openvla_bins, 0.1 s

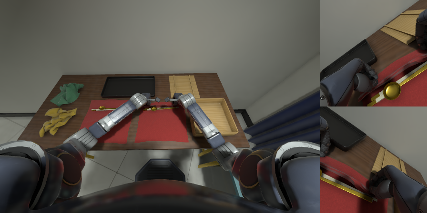R 108 -22 798, -10 51 85, 0 -86 51, 0, tips 15 42 123, 22 55 125, 4 53 124, -12 55 121, -27 56 109. L -81 -21 797, 10 51 85, -1 86 -51, 0, tips 15 -43 124, 21 -55 126, 4 -51 124, -12 -53 121, -28 -57 109. Base. Head 0 57. Camera 674, 0 -54 -84

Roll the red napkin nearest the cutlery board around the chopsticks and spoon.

128 127 128 128 128 128 46 128 121 128 127 134 128 128 134 128 128 133 128 129 131 128 128 128 128 128 128 128 54 128 136 127 128 121 128 128 122 127 128 122 128 128 123 129 128 128 128 128 128
